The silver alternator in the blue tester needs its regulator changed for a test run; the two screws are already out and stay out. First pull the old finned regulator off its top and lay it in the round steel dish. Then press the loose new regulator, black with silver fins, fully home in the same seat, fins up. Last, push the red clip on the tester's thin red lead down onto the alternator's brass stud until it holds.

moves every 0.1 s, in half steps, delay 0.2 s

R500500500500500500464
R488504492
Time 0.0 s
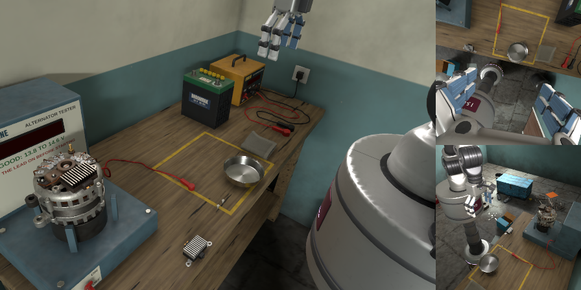C535 R546558441500600500555500584120e585455380

R472510480
R448518464
R428524449502500500500
R414528439
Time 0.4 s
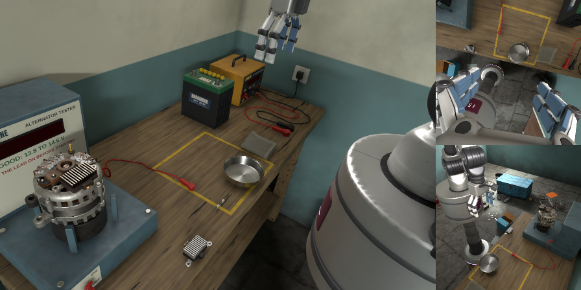C535 R541560438500600500555500584104e583456380

R408530435502500502500
R406530435502500502500
R404530433502500502500
R404530433502500502500
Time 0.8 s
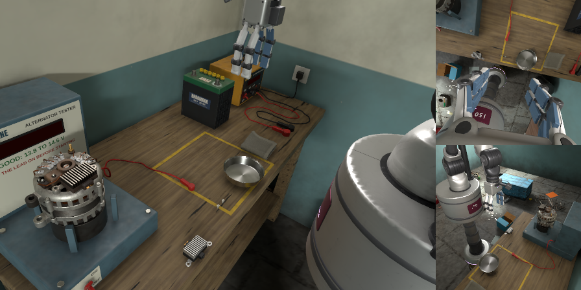C535 R524566426500600502555499584084e575457378

R404532433
R404532435502500502500
R406530435
R404530433
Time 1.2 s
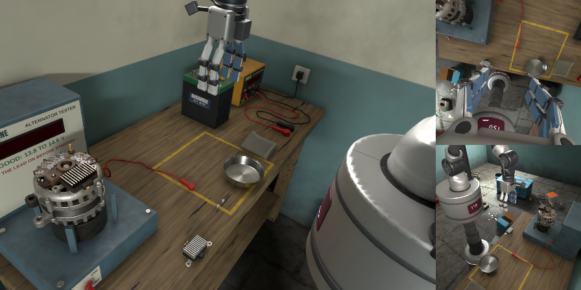C535 R505572413500600503555497584084e564462375

R404530433502500502500
R406532435
R404532433
R404532433500500502500
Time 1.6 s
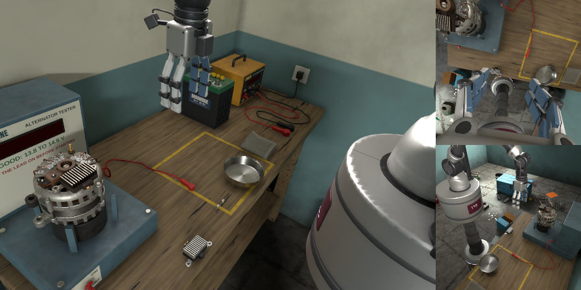C535 R487578400500600505555496583084e551468372

R404532433502500502500
R406530435
R406530435
R406530435502498504500
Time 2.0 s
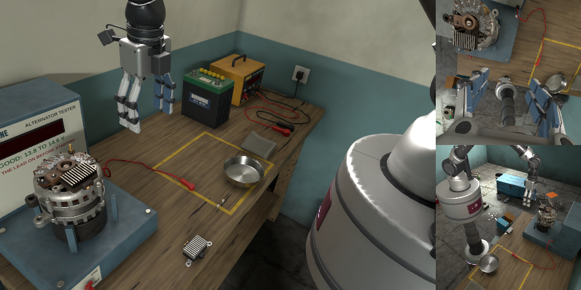C535 R469584387500600506555495583084e538479367

R404532435
R412530439502500502500
R424528447
R444530462
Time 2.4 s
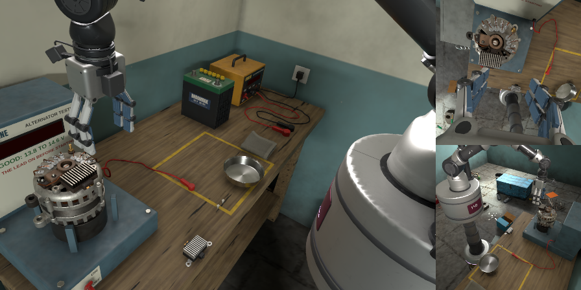C535 R451590374499600507555494583084e527494360

R464534478
R484528492
R494516498
hold
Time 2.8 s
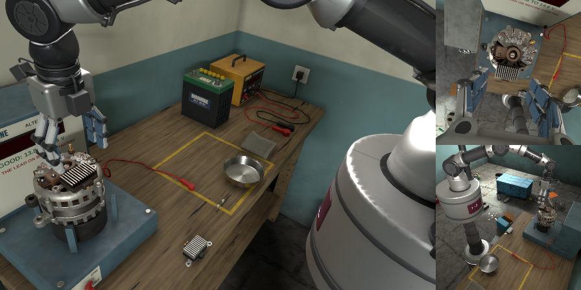C535 R442596368499600508555494583084e521506358

hold
R500502500500500502494
R498518502500498502500
R498536504500496500500
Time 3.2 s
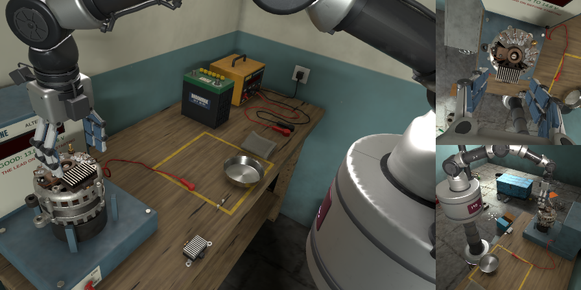C535 R442596368498600507555495583083e521506358

R498550504
R496552504
R498546504
R500540504
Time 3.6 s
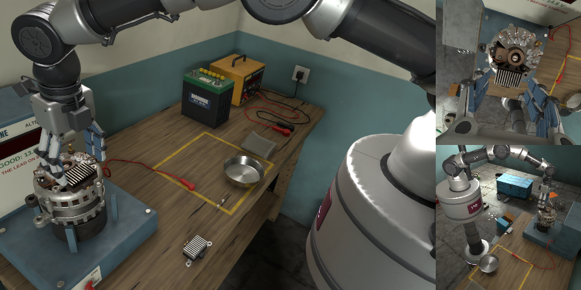C535 R442605369498600507554495584078e519511358

R500526502
hold
hold
hold
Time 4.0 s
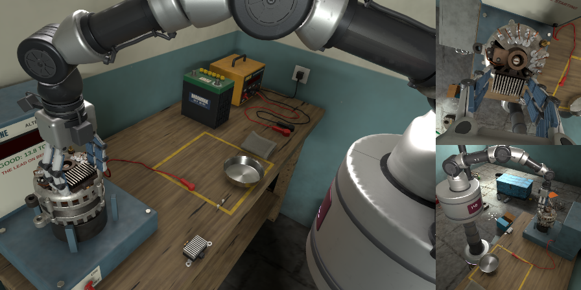C535 R441610370498600507554495584078e518514358

R502498500500498500462
R500500500
R500500500
hold
hold
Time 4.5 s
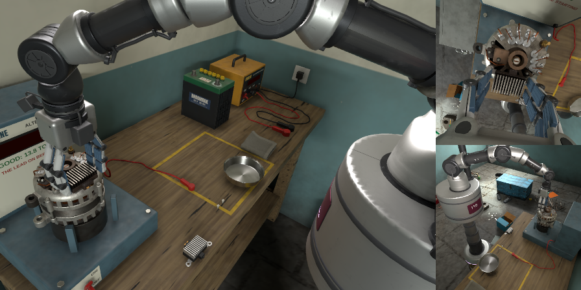C535 R442610370498600507553495585066e518514358

hold
R500496500
R502478498
R504458498
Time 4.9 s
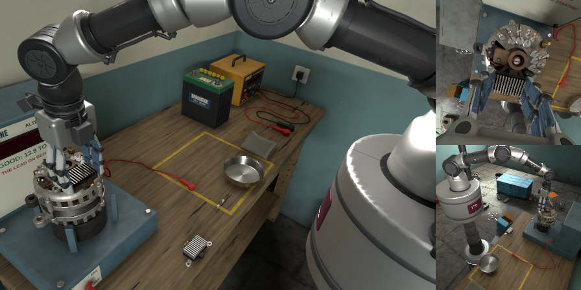C535 R442610369498600507553495585062e518514358

R510442502
R520442510500502500500
R540454528500506500500
R558470546500510500500
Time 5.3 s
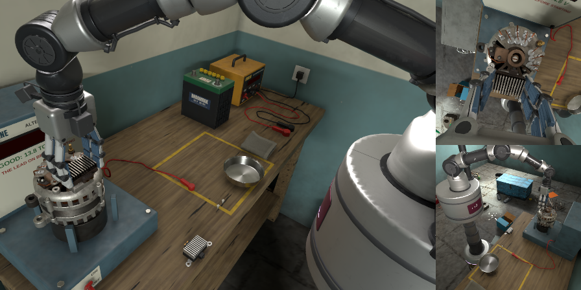C535 R443602370498600508553495585062e521506359

R578482567498512498500
R587486577498512498500
R593496581498510498500
R593506579498510498500
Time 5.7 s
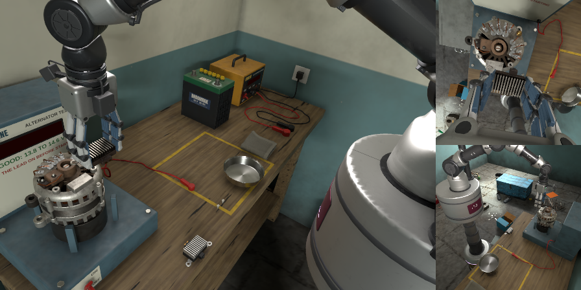C535 R455596379498600507558495581062e529492365

R591522577498512498500
R587534577498514500500
R585546575500514500500
R583554573500514498500
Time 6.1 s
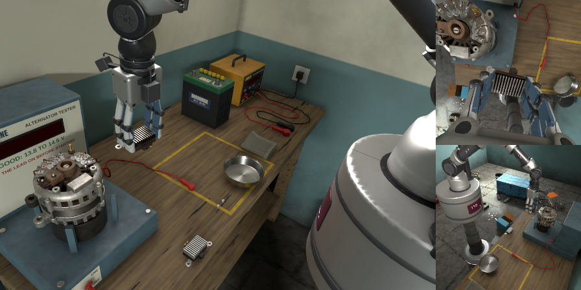C535 R473599395499600505564497577062e536484373

R584558571500512498500
R582558569498512500500
R584558571498512500500
R584558571498512500500
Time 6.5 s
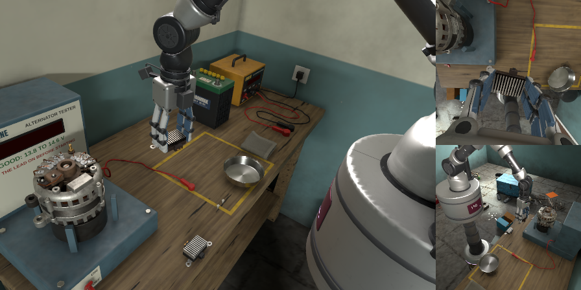C535 R489609409500600505571497571062e540485384

R582558571500512500500
R582560571500512498500
R582560571500512498500
R584560571498512500500
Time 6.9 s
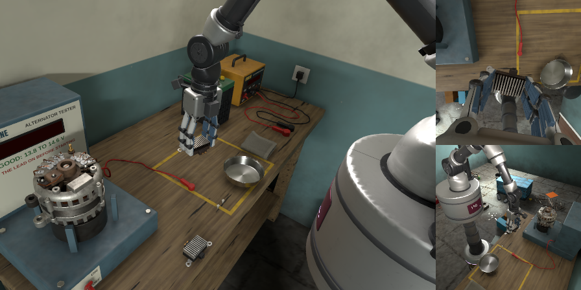C535 R505621423499600503576498565062e544489396

R584560571498514500500
R582558571500514500500
R582558571500512500500
R582558569500512500500
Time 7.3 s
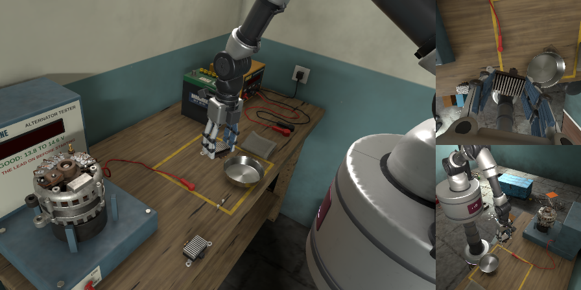C535 R521633437500600501582499558062e550497409

R584558571498512500500
R580558569498512498500
R570564560500510498500
R556568548500508500500
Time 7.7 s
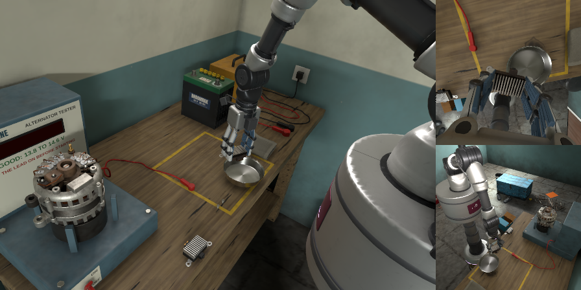C535 R537644450500600500586500551062e559508422

R534564530502506500500
R516550514
R502528502
R498510500
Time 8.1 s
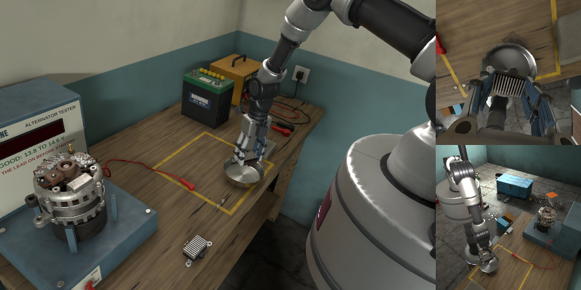C535 R547657459500600500589500546062e563519428

hold
hold
R496516496
R494532492
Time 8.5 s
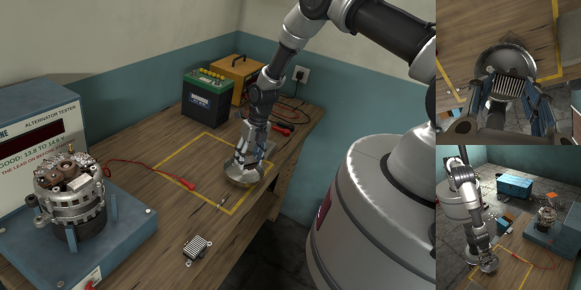C535 R547660459500600500589500546062e563521428

R494542490
R496540496
R498538498
R498534500
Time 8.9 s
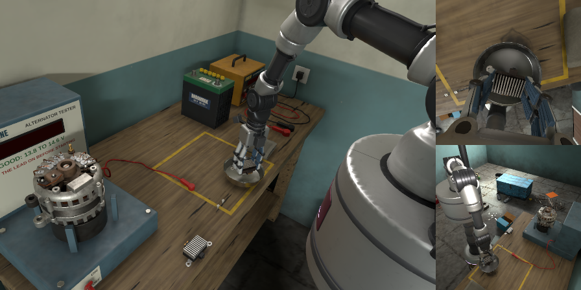C535 R546666458500600500589500546062e562527429

R500520500
hold
hold
R500504500500500500510
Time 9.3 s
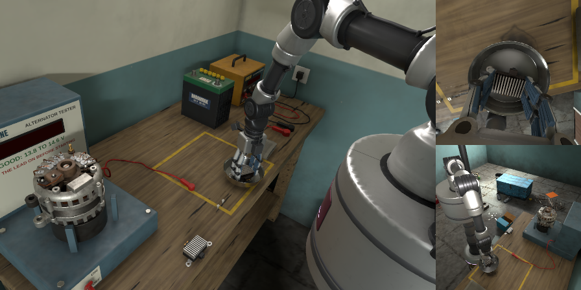C535 R546671458500600500589500546062e561531429

hold
hold
hold
R500494500
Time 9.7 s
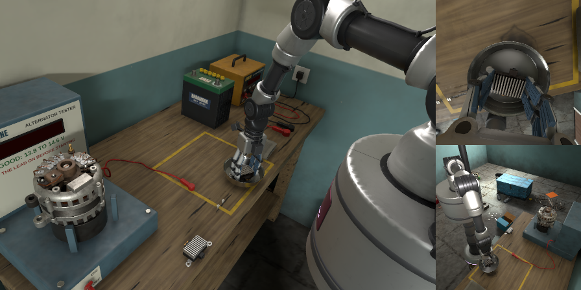C535 R546671458500600500589500546071e561532429

R500476500
R500452498
R498430492
R492418482
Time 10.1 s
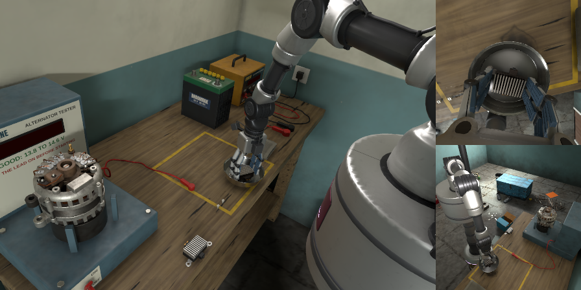C535 R546669458500600500589500546072e561527429

R480432460498494500500
R468454438498486500500
R457482414498482500500
R451498398500480500500
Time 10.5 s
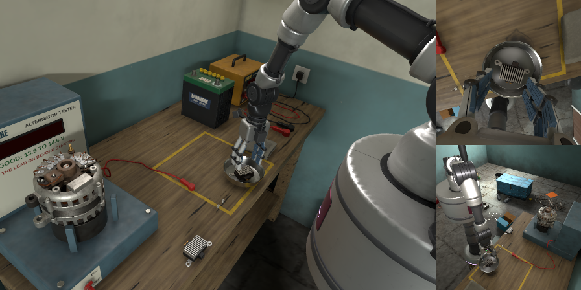C535 R544655453500600500588500548072e559514424

R447506390500480500500
R447508390500480500500
R447506392498480500500
R449508392498480500500
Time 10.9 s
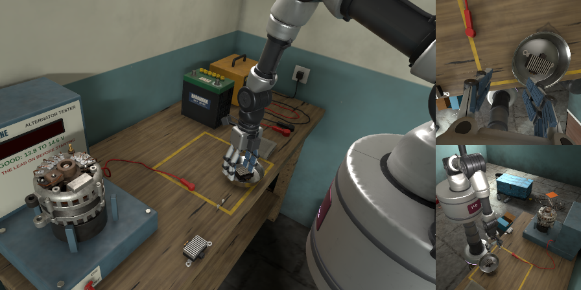C535 R534654433500600501580500559072e547511414

R447506390500480500500
R447508390500480500500
R447506390498480500500
R447508390498478500500
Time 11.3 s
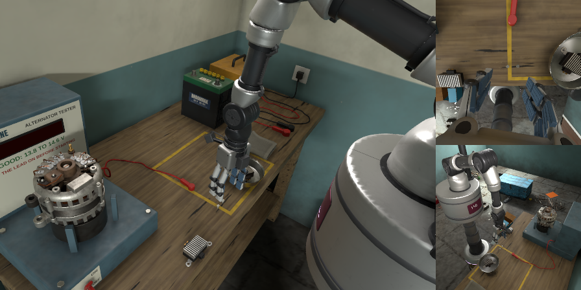C535 R524655412500600501572499570072e535510400

R449508392500478500500
R451510396500480500500
R457522412500484502500
R468536432500488500500
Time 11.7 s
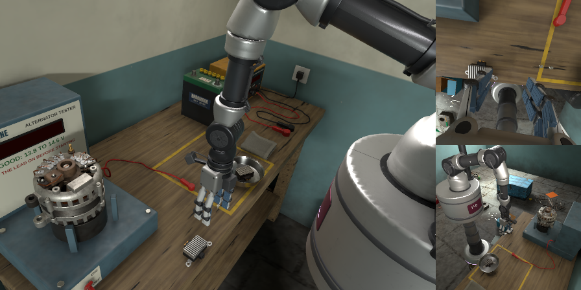C535 R514657390500600500561499579072e525512383

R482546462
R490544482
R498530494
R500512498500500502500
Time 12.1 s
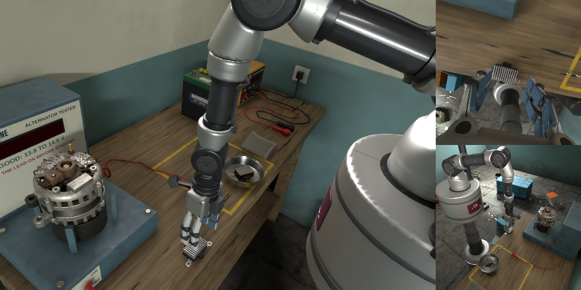C535 R508663379501600501555499584072e520519375

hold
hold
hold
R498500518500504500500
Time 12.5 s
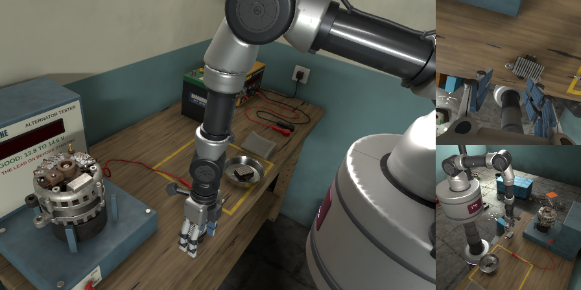C535 R508666378500600500555500584072e520521375

R496498536500510500500
R496498552500514500500
R494498556498516500500
R494500546500514500500
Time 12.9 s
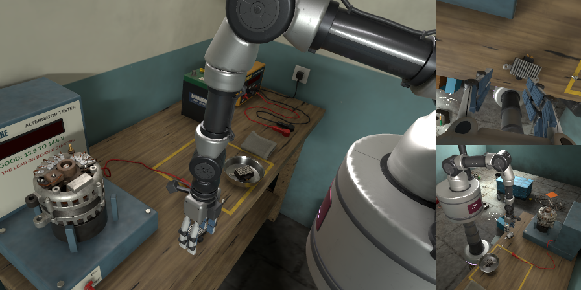C535 R507666382500600501558500581072e521521379

R494502534500510500500
R500502516
hold
hold
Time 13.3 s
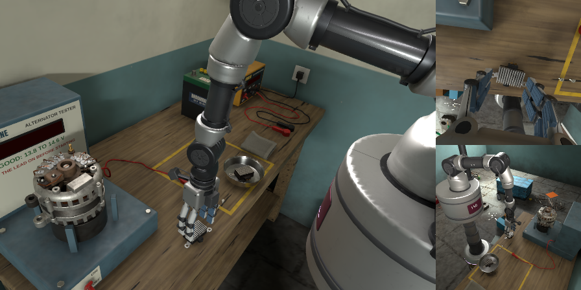C535 R506666391500600500565500576072e523522384

R498500500
hold
R498510500500500500506
R500526500
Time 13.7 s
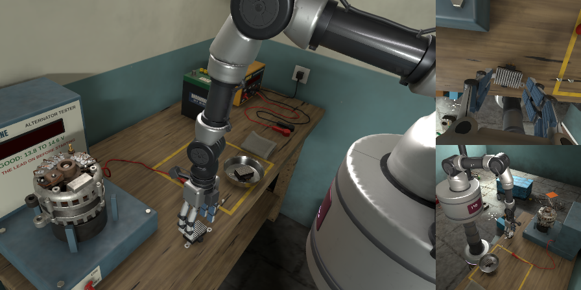C535 R506666391500600500565500576072e523522384

R500538500
R500540500
R500530502
hold
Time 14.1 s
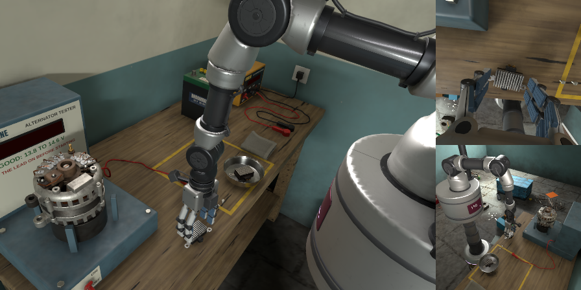C535 R506671391500600500565500576078e522528385

hold
R500500500
hold
R500500500500498500462
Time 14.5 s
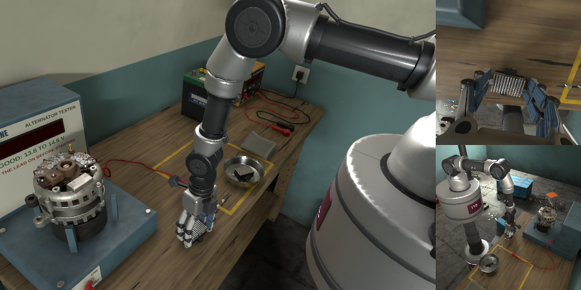C535 R506674391500600500565500576078e522529385

hold
hold
hold
hold
hold
